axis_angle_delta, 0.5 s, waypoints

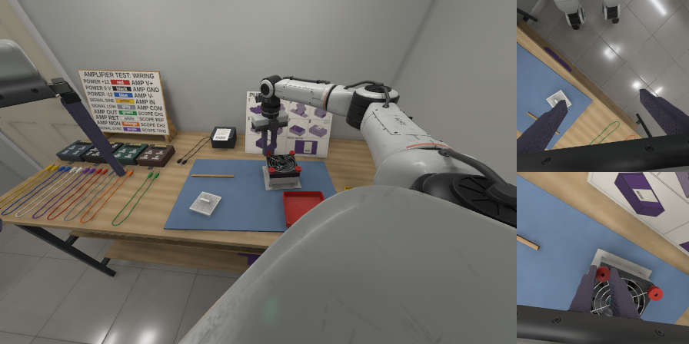R 507 -523 113, 0 0 -100, -45 -89 0, 23. L 441 15 363, 0 0 -100, 0 100 0, 128. Base. Head -47 43. Camera 127 -60 549, 50 -53 -68, -73 -69 0

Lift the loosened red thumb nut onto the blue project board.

right position: 0.1 0.1 1.6; rotation: 0.00 0.00 -1.00 26.2; gripper: 0.0
left position: 0.0 0.0 0.0
base: 0.0 0.0 0.0
